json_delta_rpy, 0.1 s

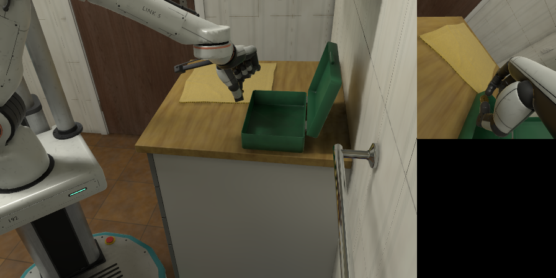R 185 641 88, 5 32 -95, -76 62 17, 6, tips 24 46 155, 25 84 157, 9 63 92, -15 59 82, -31 59 74. Camera 995 73 620, -72 39 -57, 53 85 -9

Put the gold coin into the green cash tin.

{"arm": {"position": {"x": 12.9, "y": 7.6, "z": -2.8}, "rotation": {"roll": -3.8, "pitch": 0.8, "yaw": -0.7}, "grip": 0.00}}
